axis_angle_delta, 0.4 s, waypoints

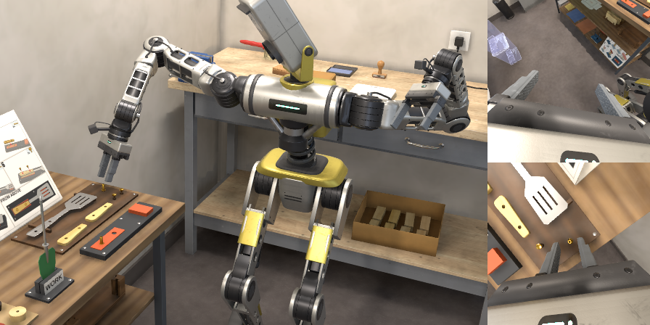R 320 -508 58, 36 -18 -92, -45 -89 0, 34. L 192 366 339, 68 -29 -68, -62 -71 -32, 110. Base. Camera 1888 572 960, -85 -34 -41, -38 92 3

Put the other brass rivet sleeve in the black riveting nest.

right position: 0.3 -0.3 -2.5; rotation: -0.59 0.80 0.04 0.1
left position: 0.0 0.0 0.0
base: 0.0 0.0 0.0
